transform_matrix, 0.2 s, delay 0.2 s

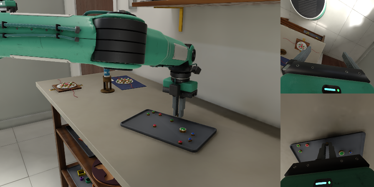R 613 -521 837, 0 0 -100, 8 -100 0, 11. L 426 389 1112, 0 0 -100, 0 100 0, 110. Base. Camera -57 -948 1174, 70 64 -32, 67 -74 0
right matrix: 0.997 0.077 -0.003 0.613 0.077 -0.997 -0.001 -0.521 -0.003 0.001 -1.000 0.837; gripper: 0.011
left matrix: -1.000 -0.001 -0.002 0.426 -0.001 1.000 0.000 0.389 0.002 0.000 -1.000 1.112; gripper: 0.110
base: 0.000 0.000 0.000

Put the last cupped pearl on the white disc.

right matrix: 1.000 -0.027 -0.004 0.604 -0.027 -1.000 -0.003 -0.423 -0.004 0.003 -1.000 0.851; gripper: 0.009
left matrix: -1.000 -0.001 -0.001 0.427 -0.001 1.000 -0.001 0.390 0.001 -0.001 -1.000 1.112
